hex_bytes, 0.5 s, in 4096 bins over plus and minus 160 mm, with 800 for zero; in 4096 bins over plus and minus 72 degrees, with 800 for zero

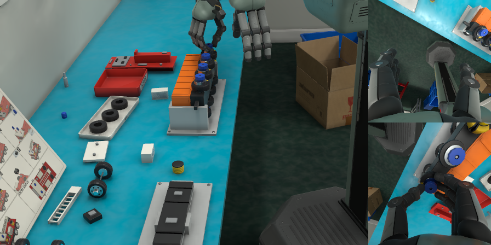R 32 648 1660, -1 100 0, -86 -1 -51, 23, tips 0 -19 144, 23 18 146, 0 22 147, -23 17 146. L 111 490 1248, 0 100 0, -24 0 97, 126, tips 0 76 145, 23 -74 147, 0 -74 147, -23 -74 147. Base. Camera 808, -3 49 87, 100 7 0

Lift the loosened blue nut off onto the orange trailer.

7E88048027FB801274F1180081C7F98007E37FB8007DE8008007E57FA800800800800800800000800800800800800800800800800800800800800800800
